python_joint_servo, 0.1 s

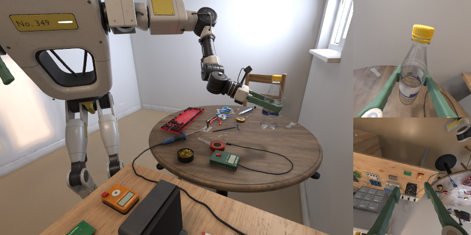R joints 149 27 -98 142 -64 -7 141, 438 -73 373, 37 33 -87, -88 43 -21, 70. L joints 32 88 -59 102 31 -61 -76, 466 818 171, 54 76 -35, 81 -58 -1, 53. Torso joints 451. Camera 991 287 415, -90 21 -39, 25 96 -7
right.servo_j([2.603, 0.477, -1.708, 2.486, -1.120, -0.124, 2.456])
right.gripper.move(0.070)
left.servo_j([0.567, 1.541, -1.028, 1.776, 0.536, -1.067, -1.325])
left.gripper.move(0.053)
torso.move(0.451)

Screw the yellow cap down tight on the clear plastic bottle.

left.servo_j([0.620, 1.502, -1.066, 1.633, 0.458, -0.992, -1.236])
left.gripper.move(0.051)
